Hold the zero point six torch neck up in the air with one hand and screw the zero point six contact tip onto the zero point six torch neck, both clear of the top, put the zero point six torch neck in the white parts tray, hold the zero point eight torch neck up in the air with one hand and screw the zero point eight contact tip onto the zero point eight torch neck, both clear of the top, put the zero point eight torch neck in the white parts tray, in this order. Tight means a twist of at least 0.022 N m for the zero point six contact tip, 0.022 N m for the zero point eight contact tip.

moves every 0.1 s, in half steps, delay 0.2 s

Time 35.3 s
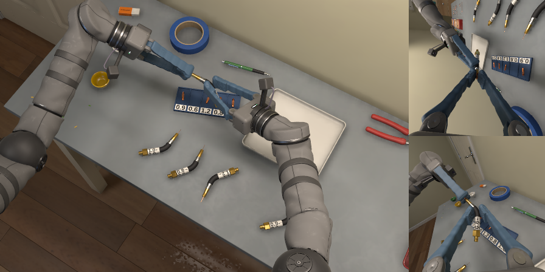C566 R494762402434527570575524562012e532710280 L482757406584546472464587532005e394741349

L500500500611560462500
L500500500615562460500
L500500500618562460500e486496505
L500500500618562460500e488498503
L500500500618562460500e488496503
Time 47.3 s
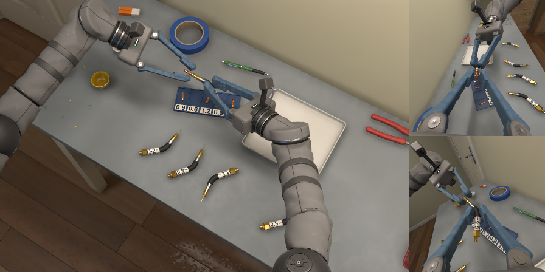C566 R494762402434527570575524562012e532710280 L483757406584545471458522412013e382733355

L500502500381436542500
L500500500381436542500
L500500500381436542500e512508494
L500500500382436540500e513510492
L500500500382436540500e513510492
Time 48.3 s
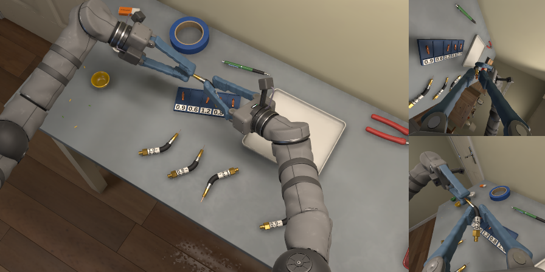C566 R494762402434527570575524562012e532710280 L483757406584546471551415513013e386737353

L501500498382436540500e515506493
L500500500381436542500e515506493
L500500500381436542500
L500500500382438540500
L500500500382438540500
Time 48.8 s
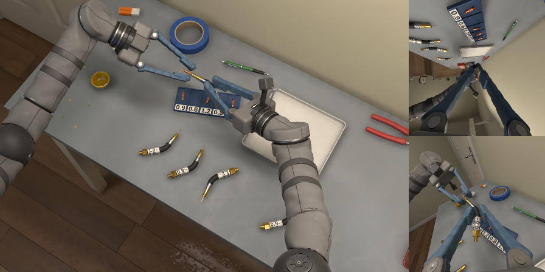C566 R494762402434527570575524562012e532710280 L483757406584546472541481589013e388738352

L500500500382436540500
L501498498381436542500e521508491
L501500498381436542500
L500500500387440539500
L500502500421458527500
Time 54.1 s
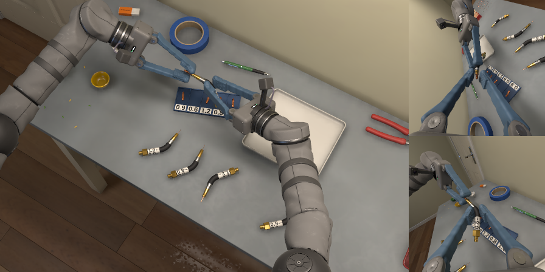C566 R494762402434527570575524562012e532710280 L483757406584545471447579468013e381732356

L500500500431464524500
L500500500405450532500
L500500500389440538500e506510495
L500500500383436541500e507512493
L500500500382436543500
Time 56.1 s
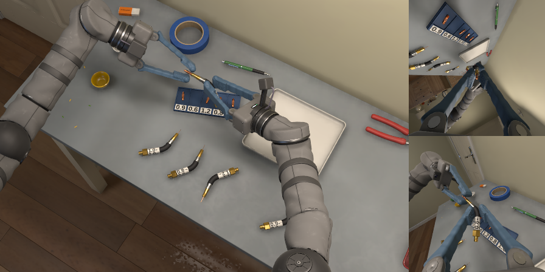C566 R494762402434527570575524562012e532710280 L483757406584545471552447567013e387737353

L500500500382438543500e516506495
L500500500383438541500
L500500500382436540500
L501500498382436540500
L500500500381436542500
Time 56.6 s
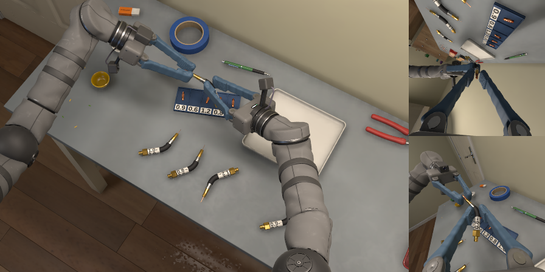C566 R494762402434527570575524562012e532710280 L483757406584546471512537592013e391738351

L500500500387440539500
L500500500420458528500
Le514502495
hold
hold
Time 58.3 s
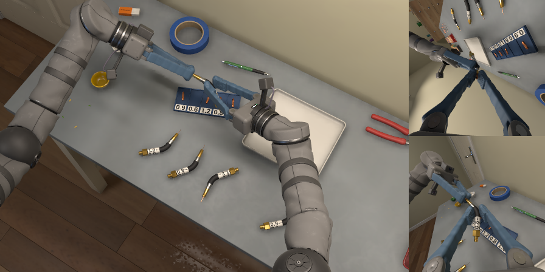C566 R494762402434527570575524562012e532710280 L483757406584546471495561579004e392739351

L500500500618564460500e489494505
L500500500618564460500
L500500500618564457500
L500500500618564457500
L500500500618562457500
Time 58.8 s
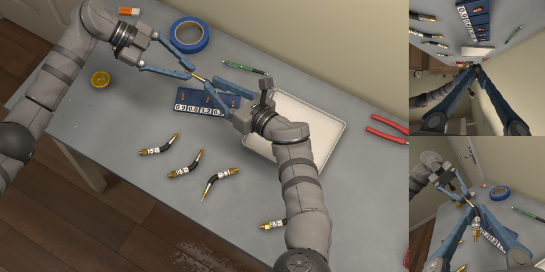C566 R494762402434527570575524561012e532710280 L483757406584546470545473585004e389737352

L500500500619562458500
L500500500619564458500e492496504
L500500500618564460500e495494504
L500500500617564459500e495494504
L500500500617564459500e492494504
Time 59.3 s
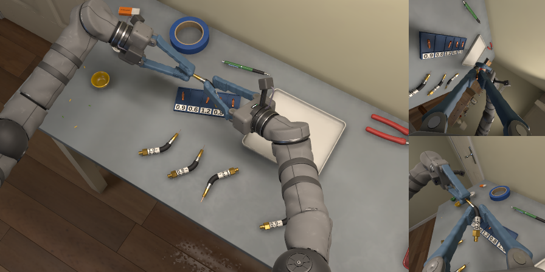C566 R494762402434527570575524562012e532710280 L483757406584546471549413504004e386736354

L499500502618564457500e492494504
L500500500618564457500
L500500500618564457500
L500500500618564457500
L500500500618564457500
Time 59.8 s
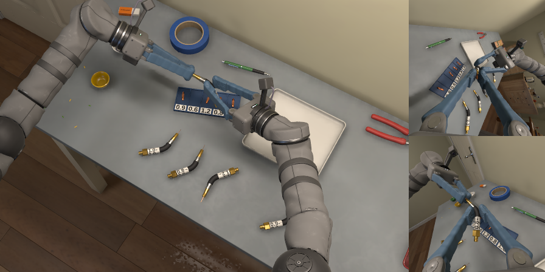C566 R494762402434527570575524562012e532710280 L483757406584546470503441419004e384734355

L500500500618564457500
L500500500619562458500e496498502
L500500500619562458500e497498500
L500500500618564460500e497498500
L500500500611560462500
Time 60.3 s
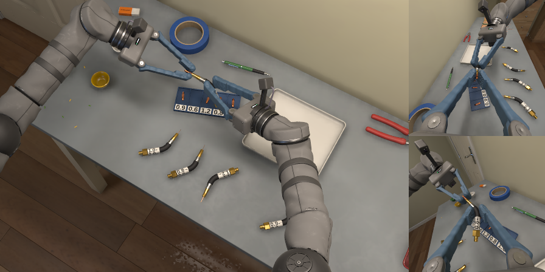C566 R494762402434527570575524561012e532710280 L483757406584545471455530416004e382733356

L500500500579542473500
L500500500541522485500
hold
hold
hold
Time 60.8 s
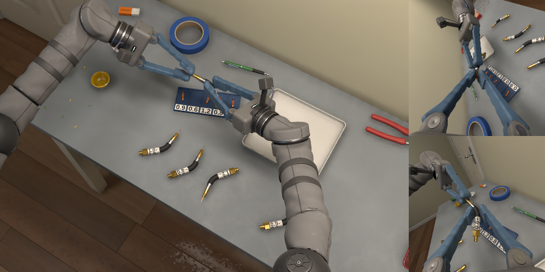C566 R494762402434527570575524562012e532710280 L483757406584546471446578467004e381732356

L500500500500500500510
L500500500500500500507
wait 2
L500500500497498500500
L500500500481490506500
L500500500461480513500
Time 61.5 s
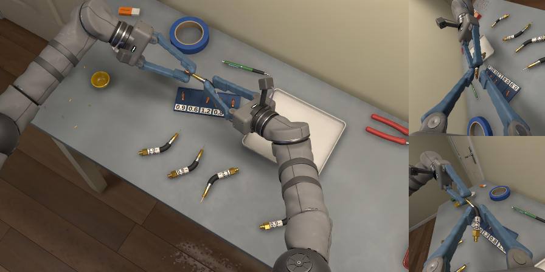C566 R494762402434527570575524562012e532710280 L483757406584546471446578468013e382732356

L500500500431464524500
L500500500408450532500
L500500500393442538500
L500500500386438541500e506508495
L500500500383438541500e509508494
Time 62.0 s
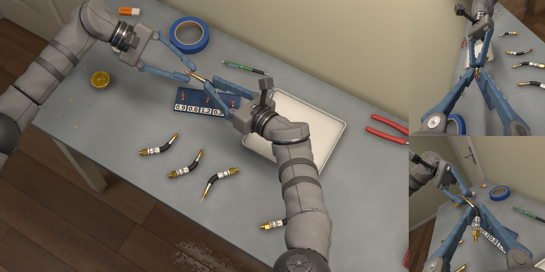C566 R494762402434527570575524562012e532710280 L483757406584545470449547428013e382732356

L500500500383436541500e509510494
L500500500383436541500e508508496
L500500500383436541500
L500500500382438540500
L500500500382438540500
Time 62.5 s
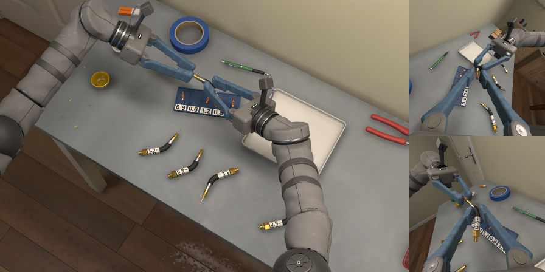C566 R494762402434527570575524562012e532710280 L483757406584546471491459409013e383734355

L500500500383438541500
L500500500383436541500e510510493
L500500500383436541500e511510491
L501500498383436541500e513510492
L500500500383438541500e511506495
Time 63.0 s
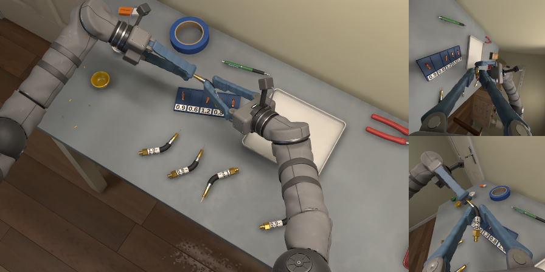C566 R494762402434527570575524562012e532710280 L483757406584545471541411481013e385735354

L500500500383438541500e511504495
L500500500383438541500e514504495
L500500500389440541500
L500500500420458528500
hold
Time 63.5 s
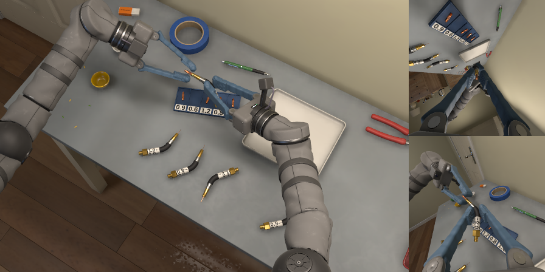C566 R494762402434527570575524562012e532710280 L483757406584545471551452571013e387737353

hold
hold
hold
L501500498502500501487
L501500498505502504500
L501500498520510497500
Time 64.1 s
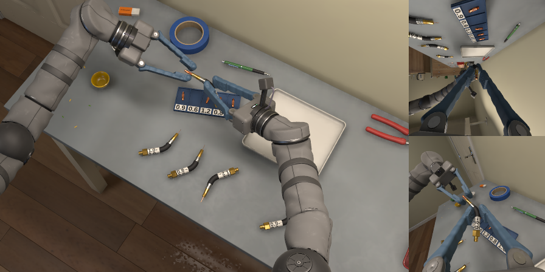C566 R494762402434527570575524562012e532710280 L483757406584545470543477587013e389737353

L500500500538520488500
L500500500566536477500
L500500500590550469500
L499500502606558463500
L500500500611562462500e492494504
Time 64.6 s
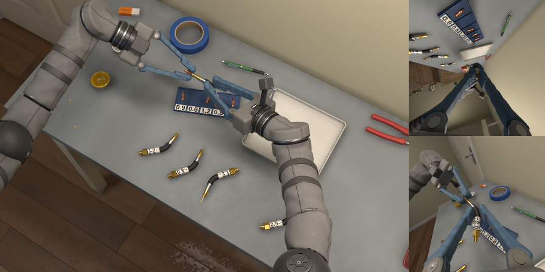C566 R494762402434527570575524562012e532710280 L483757406583547471552452571005e388737353

L500500500613562461500e493496503
L500498500613564461500e495494504
L500500500613564461500
L500500500613562461500
L500500500611562462500
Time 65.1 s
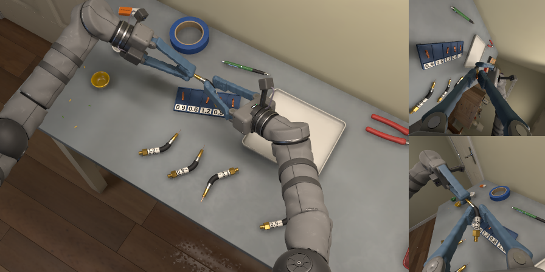C566 R494762402434527570575524561012e532711280 L483757406583547471545412485005e386735354

L500500500610562461500
L499500502611564462500
L500500500613564461500e496496502
L500500500613564461500
L500500500611564459500
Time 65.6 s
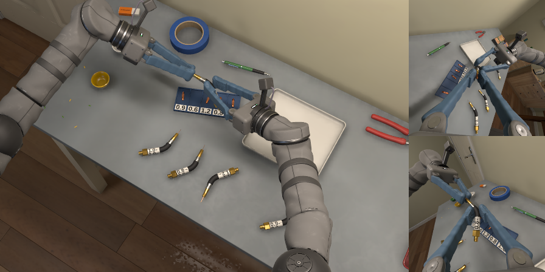C566 R494762402434527570575524562012e532711280 L483757406583547471496452412005e383733355

L500500500611562459500
L500500500613562461500
L500500500613562461500
L500502500606560463500
L500502500575542475500
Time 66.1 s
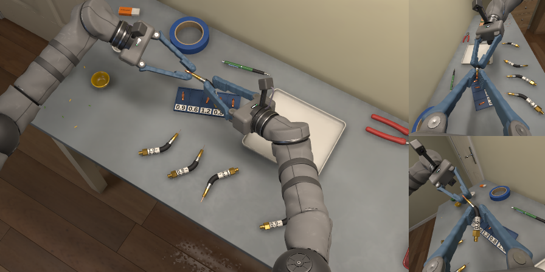C566 R494762402434527570575524562012e532711280 L483757406583547471452538421004e382732356

L500500500539522487500
hold
hold
hold
L498500499500500500514
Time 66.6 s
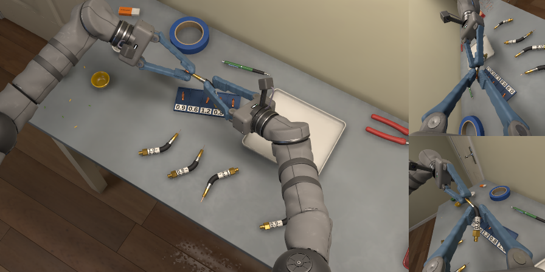C566 R494762402434527570575524562012e532710280 L483757406583547471445571457004e381731357

hold
hold
L500502500
Le507504497
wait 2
L500498500
L497498500
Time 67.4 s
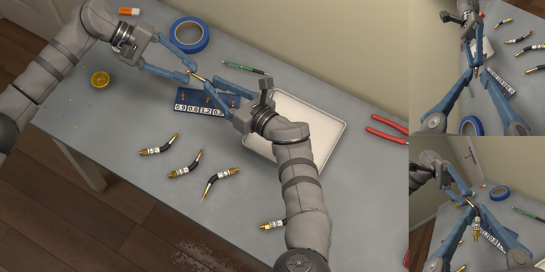C566 R494762402434527570575524562012e532710280 L483757406583547471445571457020e381732356

L490494503
L481488506
L471484509
L467480511
L470484510
L480488508
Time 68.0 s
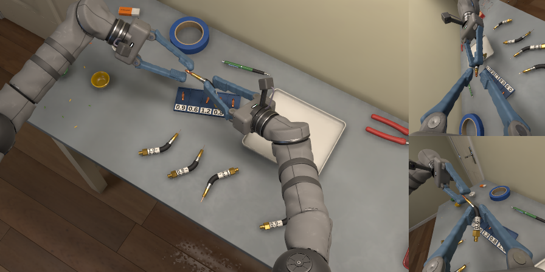C566 R494762402434527570575524562012e532710280 L481756407583547471445571457020e379731357

L488494503
hold
hold
hold
hold
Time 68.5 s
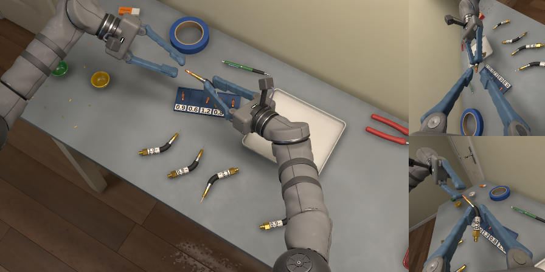C566 R494762402434527570575524562012e532710280 L476753408583547471445571457020e376730357

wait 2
R506502499500506500500
R512506497498512496500
R523510492496524492500
R537514487493536490500
R546520481489548487500
R555522478486554485500
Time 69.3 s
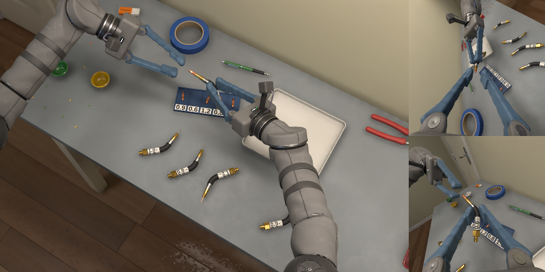C566 R497763401441530575581523554012e535710277 L476753408583547471445571457020e376730357

R559524476485560484500
R562524476482562484500
R563528474481562486500e512500484
R564528473479564488500 L500500500499500502500
R563530471478564489500 L499498502492496504500
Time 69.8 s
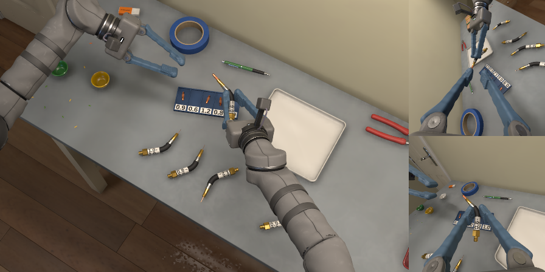C566 R509768396480543588598517514012e546707266 L476753408583547471445571457020e376730357

R563528471477566491500 L497498500480490508500
R564528470475566494500 L493496500461478513500
R565528468474568496500 L488496499440466521500
R562530469474566498500 L484494498421456527500
R558532471476564500500 L483494500409448530500e491510496
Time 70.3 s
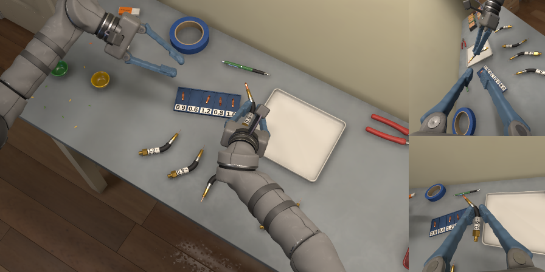C566 R522774390524557578593510465012e544708268 L476753408583547471445561442020e376730358

R549536476480554500500 L481494499402444533500e492512494
R539542484484542501500 L481492499400444536500e492510494
R525544496490526500500 L481492499400444536500
R515544503494514501500 L481492499400444536500
R507540507 L481494499398442535500
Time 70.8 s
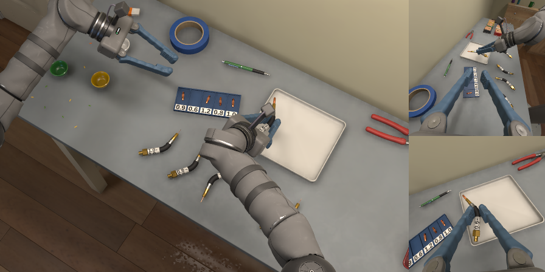C566 R533782385550568553572502430012e535711277 L472751408583547471470494405020e374732357

R504534505 L481492499401444534500
R500524503 L481494499407448533500
R500518500 L483494500417454529500e496508495
R500510500 L488496499438464521500
R502506501 L494496498457476515500
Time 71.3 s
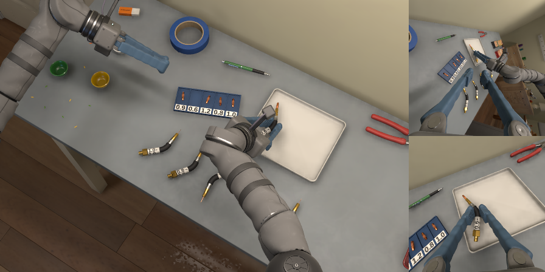C566 R535789386552569550569501428012e530715280 L468750408583547471517428433020e371733356

L497498498477488508500
hold
L500500500
hold
hold
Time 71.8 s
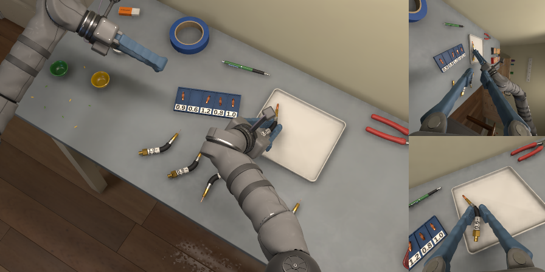C566 R535790386552569550569501428012e529716280 L466749407583547471532416456020e371734355

R500500500500500500514 L500500500
hold
hold
hold
hold
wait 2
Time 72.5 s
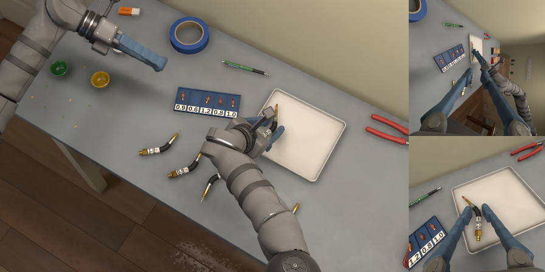C566 R535790386552569550569501428026e529716280 L466749407583547471532416456020e371734356

R500498500
R500496500
hold
R500494500
R497486498
R494474495
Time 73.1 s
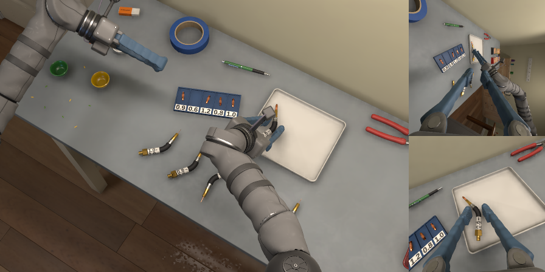C566 R535790386552569550569501428026e529716280 L466749407583547471532416456020e371734356

R490456490
R486440485
R483430483e522458494
R481430481
R485446484
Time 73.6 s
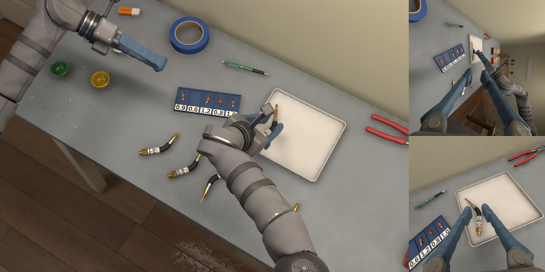C566 R533781384552569551569501428026e532713279 L466749407583547471532416456020e371734356

R488462489
hold
hold
hold
R500500500
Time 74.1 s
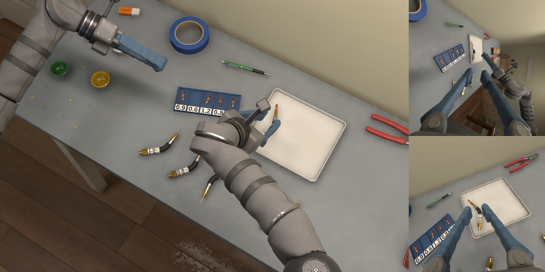C566 R530772381552569551569501428026e536706278 L466749407583547471532416456020e371734356

hold
R498500499500500500504 L500500500500500500480
R491500496
R478502489501500498500
R456506478
R432508468
R412510458501500498500 L509508501503498502500
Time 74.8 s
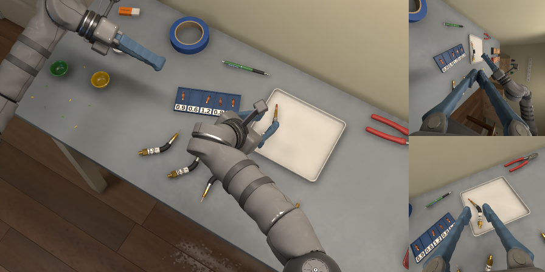C566 R528772380552569551569501428030e535706278 L466749407583547471532416456000e371734356

R398512450502498497500 L519518504508494503500
R393512447 L541538508515490506500
R390512444502498497500 L561554512521486508500
R390512444e458518527 L581572514529484511500
R388514446501500496500 L594584517535480513500
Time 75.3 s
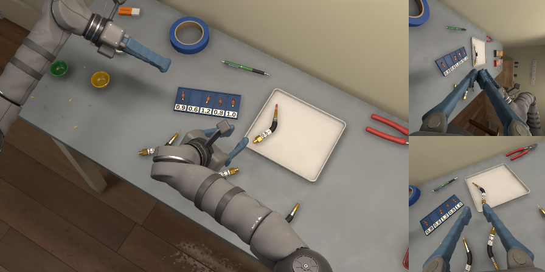C566 R508774370553567552570501429030e532710279 L471753408583550477536419453000e372735355

R393514450501500496500 L600590518537480514500
R401518453 L600590518537480514500
R421522462501498498500 L591584517532482514500e569532466
R445528477501500498500 L579578513527484510500
R473534493501500498500 L562568510519488509500
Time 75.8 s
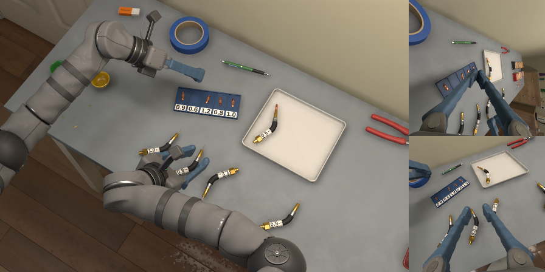C566 R485777359554565554570500429030e522715285 L491771412579561501550437441000e384742350

R495536506 L546556508
R506532509 L530540507
R509522509 L518526503
L508514503
hold
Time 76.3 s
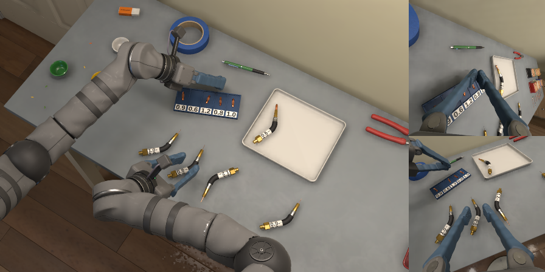C566 R481784358554564554570500429030e517720286 L502784414576564512556445438000e396745345

hold
L500500500
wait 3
R502504501
R505506504
R508514506
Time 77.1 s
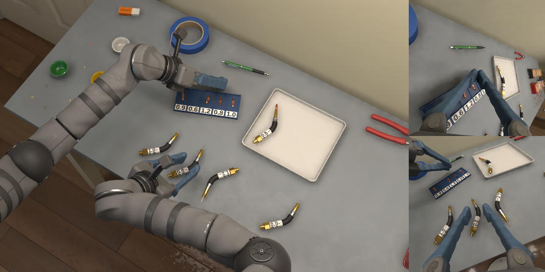C566 R481785359554564554571500429030e517720286 L503785414576564512556446438000e397745345

R511518508
R511522508500498500500
R511522508
R510520507
R508518506
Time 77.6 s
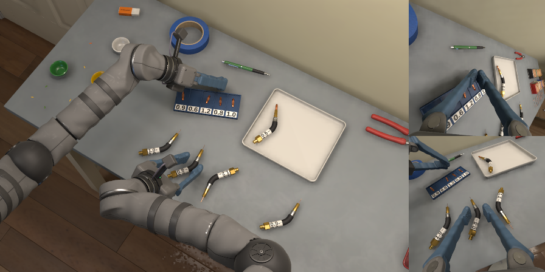C566 R483788360554564554571500429030e517721286 L503785414576564512556446438000e397745345

R505516506
R504512505
R500508503
R502506501
hold
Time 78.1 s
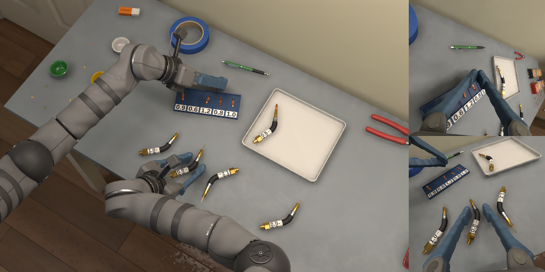C566 R484792361554564555571500430030e517722285 L503785414576564512556446438000e397745345

hold
R502506501500500500490
R502506501500500500490
R502506501500500500490
hold
R503506500500500500477
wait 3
